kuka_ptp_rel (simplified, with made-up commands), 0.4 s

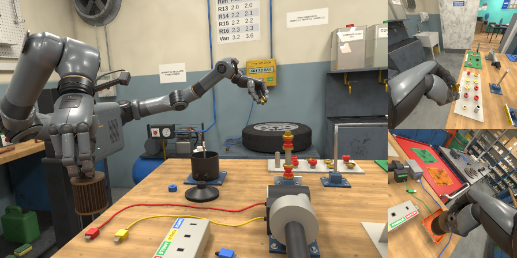R joints 69 88 -34 51 -127 92 -142, 560 -654 231, -1 2 -100, 40 -92 -2, 16, tips 17 29 123, 25 62 125, 6 62 124, -14 43 56. L joints 86 42 -35 49 -128 73 -115, 800 149 266, 34 -46 -82, -81 -59 0, 9, tips 17 -31 124, 25 -59 125, 6 -55 124, -14 -43 56. Torso joints 570. Base. Camera 901 -1044 374, -32 93 -18, 95 31 -7

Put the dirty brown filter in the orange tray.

R: PTP_REL {A1 -7.70, A2 -0.02, A3 -0.14, A4 -5.88, A5 3.62, A6 -9.93, A7 -2.70}
R: GRIP(1.8)
L: PTP_REL {A1 -0.03, A2 0.01, A3 0.03, A4 -0.09, A5 0.03, A6 -0.06, A7 -0.08}
L: GRIP(0.0)
L: SET_thumb({thumb_x -0.6, thumb_y 0.0, thumb_z -0.9})
